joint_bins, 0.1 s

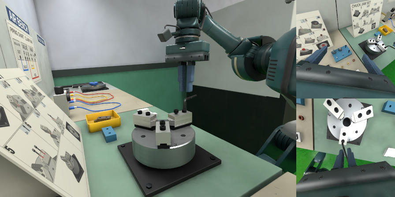R joints 135 22 -119 99 -51 73 24, 430 -64 182, 6 6 -100, 62 -78 -1, 12. L joints 55 78 -2 127 -87 90 17, 393 318 318, 76 -25 -60, -40 -91 -13, 110. Torso joints 317. Base. Camera 624 343 263, -19 -95 -24, -98 21 -6

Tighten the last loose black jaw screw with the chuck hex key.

128 128 128 128 128 127 129 28 129 128 127 128 128 128 128 255 128 128 128 128
